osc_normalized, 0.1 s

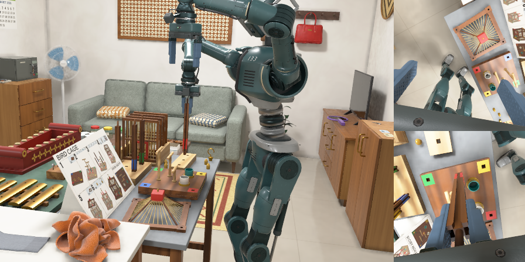R 339 -160 337, 1 -1 -100, -92 40 -1, 20. L 460 329 598, 0 0 -100, 48 -88 0, 110. Base. Camera 714 1606 689, -23 -94 -24, -97 22 5

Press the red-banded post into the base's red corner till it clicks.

[0.005, 0.146, -0.002, 0.000, 0.000, 0.000, 1.00, 0.000, 0.000, 0.000, 0.000, 0.000, 0.000, -1.00, 0.000, 0.000, 0.000]
